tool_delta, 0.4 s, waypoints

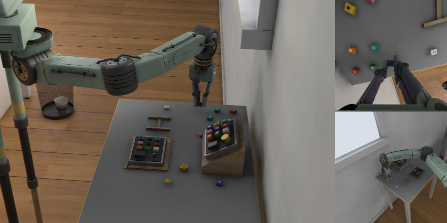R 134 844 1463, 0 100 1, -94 0 34, 15. Base. Camera 1694, 1 52 85, 100 -2 0

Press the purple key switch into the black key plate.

R649545471500500483494 B500500500
